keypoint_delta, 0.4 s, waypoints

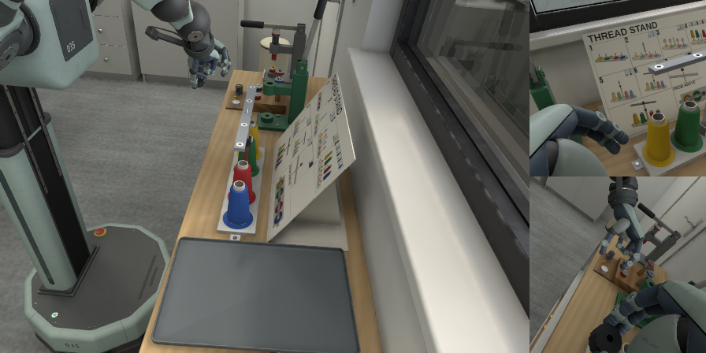R -135 392 842, -17 98 7, 31 -1 95, 21, tips 12 23 104, 19 56 105, 6 56 105, -9 37 47. L -120 455 1049, -4 77 -64, -100 -1 6, 42, tips 13 -12 104, 20 -67 105, 6 -67 105, -8 -34 56. Base. Camera 1430, 4 62 78, 100 -7 0

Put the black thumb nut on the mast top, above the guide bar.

R500500501504500512496500484t502519494i498489496m500492497r500499500 L499501501495498500504499500t500500500i501500500m500500500r500500500 B530459500
